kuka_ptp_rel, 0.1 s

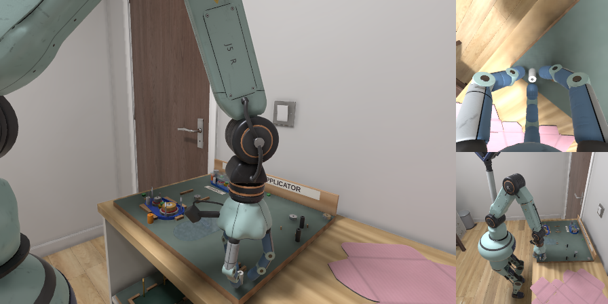R joints 29 27 128 8 20 -52, 319 -182 42, -1 0 -100, 96 27 0, 24, tips 0 -20 147, 17 10 147, -17 10 147. Torso joints 303. Base. Camera 15 -418 357, 72 66 -23, 68 -73 4

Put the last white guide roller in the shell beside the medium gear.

GRIP(21.9)
SET_thumb({thumb_x 0.0, thumb_y 2.5, thumb_z 0.0})
SET_index({index_x -1.9, index_y -1.4, index_z 0.0})
SET_middle({middle_x 3.1, middle_y -1.3, middle_z -0.1})
